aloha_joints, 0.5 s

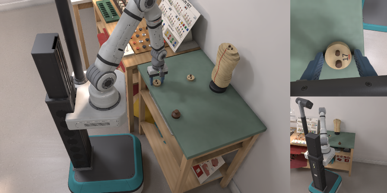R joints -33 32 137 0 12 110, 357 193 18, 0 0 -100, -98 -22 0, 57. Torso joints 486. Base. Camera 183 -897 1156, 6 65 -76, 100 -8 1
[-0.576, 0.556, 2.385, -0.002, 0.203, 1.928, 0.52, 0.486, 0.000, 0.000, 0.000]

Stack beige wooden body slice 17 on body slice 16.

[-0.576, 0.568, 2.383, -0.001, 0.193, 1.936, 0.33, 0.486, 0.000, 0.000, 0.000]
